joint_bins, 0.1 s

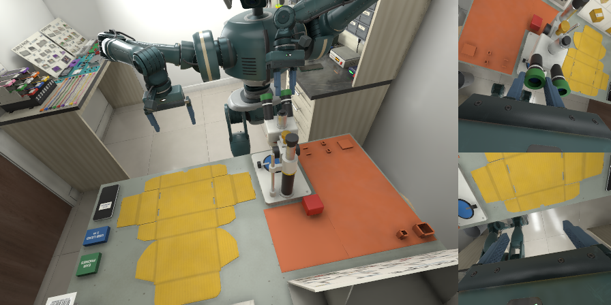R joints 1 109 15 123 -65 93 -144, 320 -358 246, 0 0 -100, 0 -100 0, 110. L joints 135 21 -95 136 -83 75 123, 301 16 268, 50 -12 -86, 8 -98 18, 38. Torso joints 404. Base. Camera 897 -208 667, -69 0 -73, 15 98 -14

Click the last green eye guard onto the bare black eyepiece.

128 128 128 128 128 128 128 255 128 128 127 128 127 128 128 0 128 128 128 128
